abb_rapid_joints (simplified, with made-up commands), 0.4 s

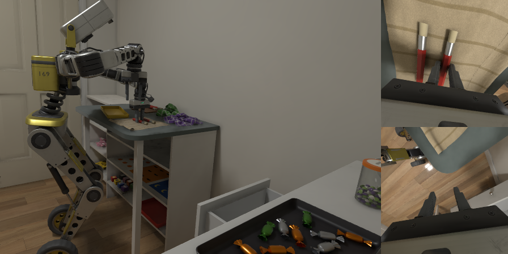R joints 96 74 -78 127 102 -103 -34, 327 -284 981, 0 0 -100, 100 -1 0, 44. L joints 76 14 -90 96 76 -88 18, 394 -7 815, 0 0 -100, -90 -44 0, 22. Torso joints 354. Base. Camera 191 -1490 1142, 32 92 -23, 95 -31 7
T_ROB_R: MoveAbsJ [95.9,73.8,-78.3,127.4,102.2,-102.7,-34.1], v10, fine, tool0;
T_ROB_R: g_MoveTo 44.1;
T_ROB_L: MoveAbsJ [76.0,14.1,-89.8,96.1,75.9,-88.2,18.3], v10, fine, tool0;
T_ROB_L: g_MoveTo 21.6;
Set_torso [354.4];
Set_base [0.0,0.0,0.0];

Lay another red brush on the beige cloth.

T_ROB_L: MoveAbsJ [77.4,14.3,-88.4,97.0,77.5,-89.9,18.6], v40, fine, tool0;
Set_base [0.1,0.0,0.0];
